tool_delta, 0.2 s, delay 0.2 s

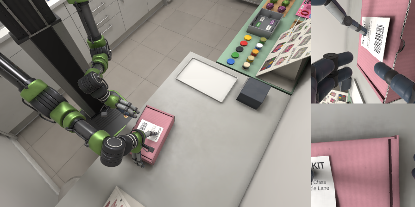R -106 767 208, 25 97 0, -43 11 -90, 126, tips 0 -77 145, 12 74 146, -12 74 146. L -164 714 355, 82 40 -41, -36 92 18, 28, tips 0 23 145, 12 -22 146, -12 -22 146. Base. Camera 844, -8 87 49, 100 9 0

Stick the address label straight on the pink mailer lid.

R496499487496499500495t500511504i500500500m500500500 L396457526499499500499t500499501i500500500m500500500 B500500500
